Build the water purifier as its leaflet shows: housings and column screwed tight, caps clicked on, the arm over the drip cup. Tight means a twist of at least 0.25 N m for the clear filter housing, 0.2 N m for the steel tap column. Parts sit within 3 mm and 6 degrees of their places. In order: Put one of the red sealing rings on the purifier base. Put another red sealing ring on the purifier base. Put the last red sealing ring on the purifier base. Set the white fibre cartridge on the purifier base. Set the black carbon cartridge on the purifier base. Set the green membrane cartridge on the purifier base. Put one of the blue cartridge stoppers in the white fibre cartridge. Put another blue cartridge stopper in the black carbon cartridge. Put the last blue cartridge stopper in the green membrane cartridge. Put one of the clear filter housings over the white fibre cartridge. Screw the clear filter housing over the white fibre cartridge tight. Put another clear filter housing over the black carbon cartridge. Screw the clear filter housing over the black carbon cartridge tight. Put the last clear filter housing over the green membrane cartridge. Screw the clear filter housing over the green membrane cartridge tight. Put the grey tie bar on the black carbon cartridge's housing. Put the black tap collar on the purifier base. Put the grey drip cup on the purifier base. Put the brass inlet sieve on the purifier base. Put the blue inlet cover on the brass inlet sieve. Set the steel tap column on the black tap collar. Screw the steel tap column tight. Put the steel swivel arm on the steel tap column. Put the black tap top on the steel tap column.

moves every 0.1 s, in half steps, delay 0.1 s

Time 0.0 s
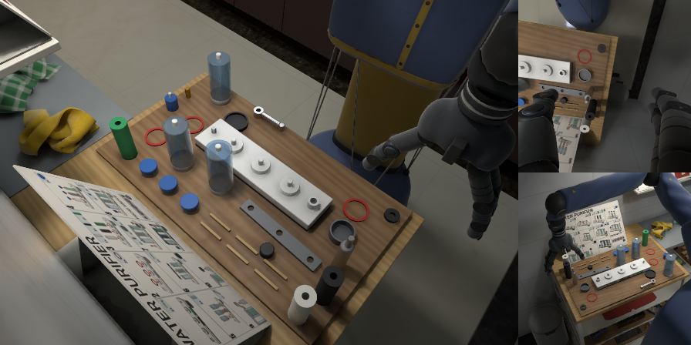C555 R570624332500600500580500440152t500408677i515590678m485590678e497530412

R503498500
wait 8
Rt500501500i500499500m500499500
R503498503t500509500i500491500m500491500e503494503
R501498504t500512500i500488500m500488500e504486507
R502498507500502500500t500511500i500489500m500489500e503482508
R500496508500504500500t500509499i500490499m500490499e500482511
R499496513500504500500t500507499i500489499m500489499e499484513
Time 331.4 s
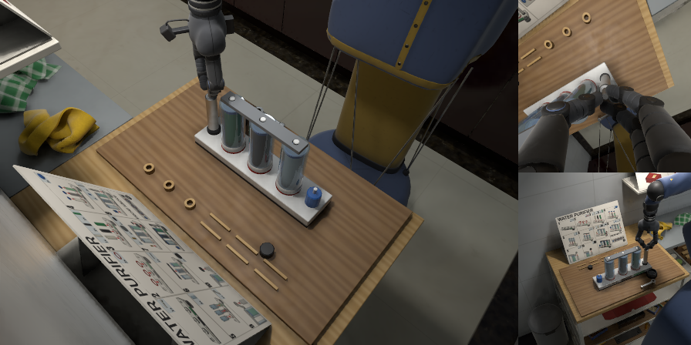C555 R482643409500600500492500600000t500487675i515511678m485502674e439525504

R506496497500594500500t500510496e493514496
R506496497500594500500
R506496497500594500500e494512497
R503496497501596499500
R503496497501598499500e493514499
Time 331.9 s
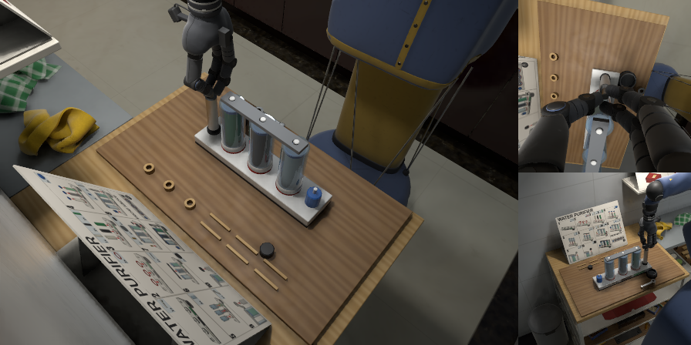C555 R481643408500600500573500569000t500486676i515510678m485502675e438528504

R503498497500598500500
R503496497500598500500e492514500
R501496499500598500500
R501496499500598500500e492514503
R501496499500598500500
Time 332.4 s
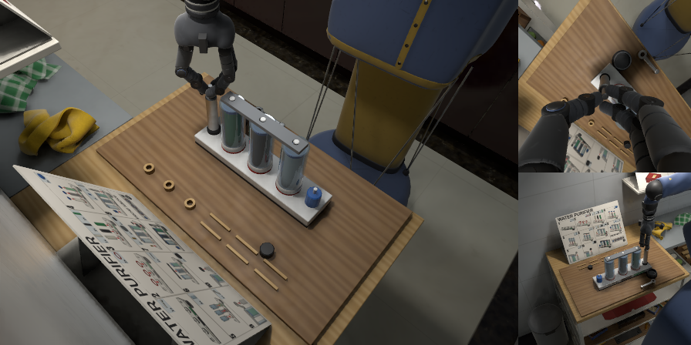C555 R480644408500600500599500483000t500486676i515510678m485502674e436531503

R501496499500598500500e492514506
R500496500500598500500
R500496500500596500500e490514507
R500496500499596499500
R501496501500594500500t500507497i500494498e492514509
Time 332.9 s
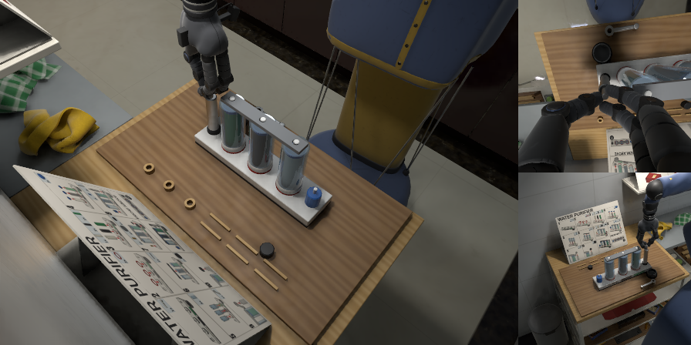C555 R479644409500600500547500412000t500486676i515510678m485502674e434534504

R501496501500594500500t500501500i500499500
R503496500500590500500t500499500i500501500m500501500e493510507
R503494500500530500500t500498500i500503500m500503500
R503490497500456500500t500497499i500504499m500505500
R504488496500416500500t500497499i500504499m500505500e504492501
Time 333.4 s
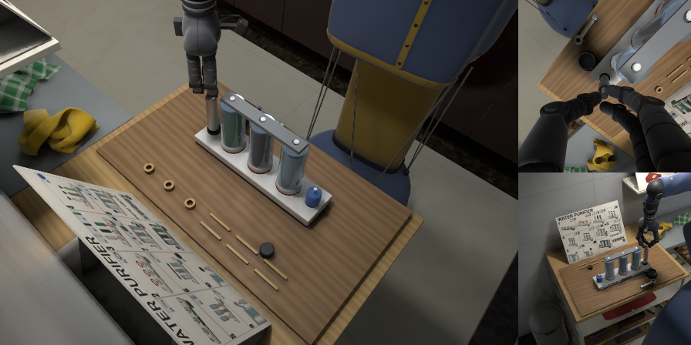C555 R479643409500600500511500401003t500483676i515513678m485504674e434535504

R506490494499406501500i500503500e506488503
R507492496499404501500t500499500i500503500m500504501e504490501
R506494497500404500500t500501501i500502501m500508503e504492501
R506496497500404500500t500501501m500508503
R507496498500402500500t500500501m500507503e503494500
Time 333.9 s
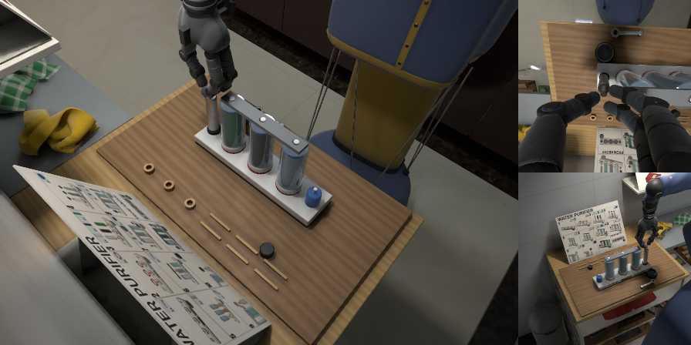C555 R480642407500600500584500446010t500482676i515517678m485512677e436531504

R508496500500402500500i500501500m500505501
R510496501499402501500e504492501
R510498501499402501500m500502500e504492501
R507498501500402500500e504492501
R506498503500402500500
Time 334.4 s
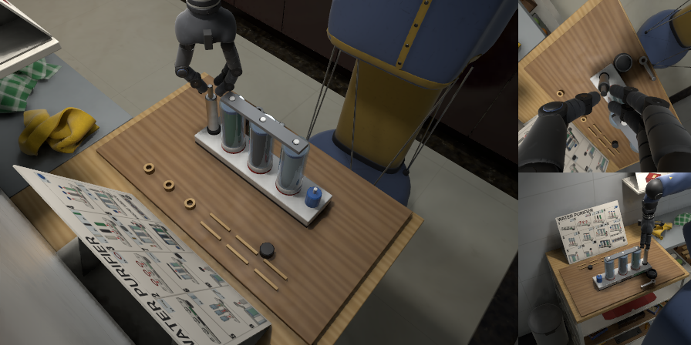C555 R481642408500600500593500536013t500481677i515518678m485517678e438528504

R506496503499404501500e503494506
R507496504499404501500
R507496504500404500500e504494504
R506498506500406500500e504492507
R503498506499406501500e503494508
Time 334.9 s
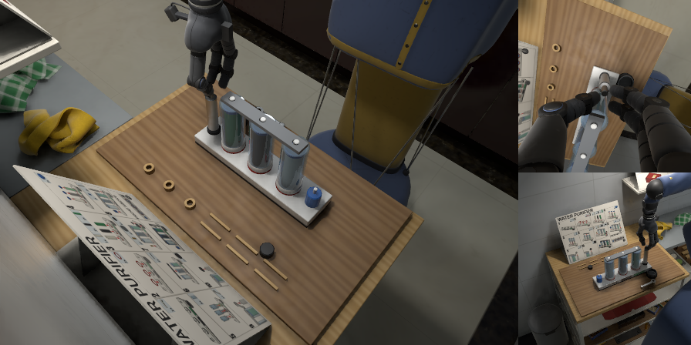C555 R482642409500600500530500596013t500481677i515518678m485517678e439525504

R503496506499406501500
R503498506500406500500e502496507
R500498506500406500500
R499498504500406500500e503494506
R500498503499406501500
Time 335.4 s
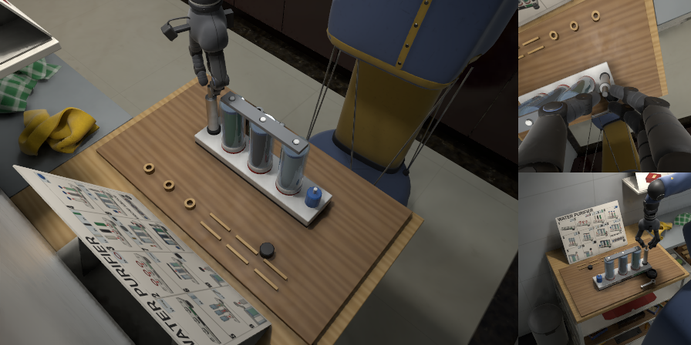C555 R482642410501600500444500583013t500481677i515518678m485517678e440523506

R500500503499406501500
R499502504500406500500t500505500i500495500m500496500e503496506
R497504503500406500500
R499506501499408501500t500506500i500495500m500496500
R500504500499436501500t500501500i500495500m500496500e500500500
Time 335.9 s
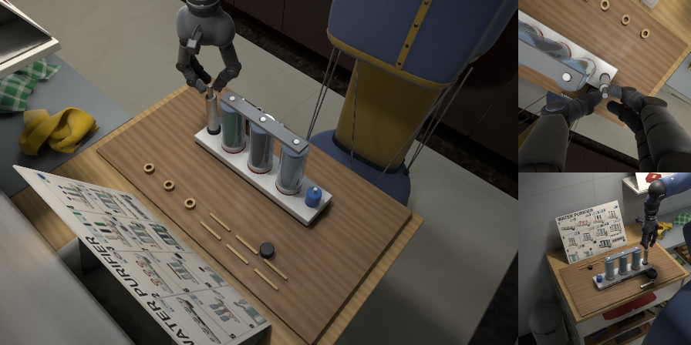C555 R481643411500600500400500509006t500485677i515514678m485514678e441521506

R500500500500472500500i500498500m500496500
Ri500500499m500496500
Ri500501499m500496500
R503498500t500504499i500497500m500499500
R506498500500530500500t500509496i500493498m500497498
R506498500500568500500t500511495i500491497m500495497
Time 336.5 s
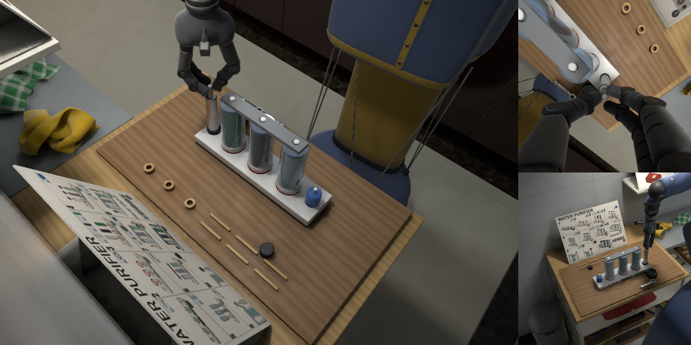C555 R480643410501600500400501500003t500485677i515512678m485509678e441521506

R507498498500588500500t500511495i500491496e493512499
R507498498501594501500t500512495i500490496m500496498
R507496498501594501500t500513495i500489496m500496499e494510497
R507496498500594500500m500497499
R504496499500594500500e492514500
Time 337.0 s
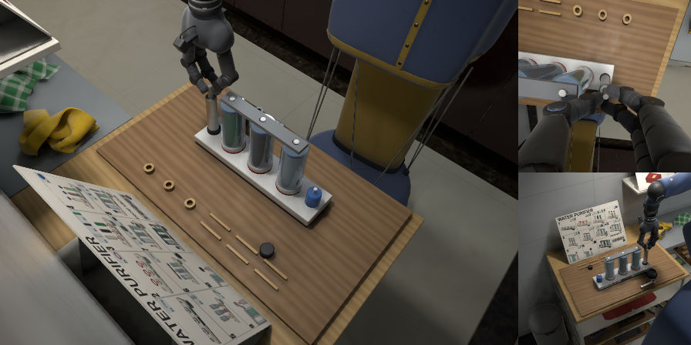C555 R482644410500600500432500574000t500488676i515511678m485503675e440524505

R504498499500594500500i500488495
R506498497500594500500e491512497
R506498497501594499500
R504498499501594499500e494512497
R504498499500594500500
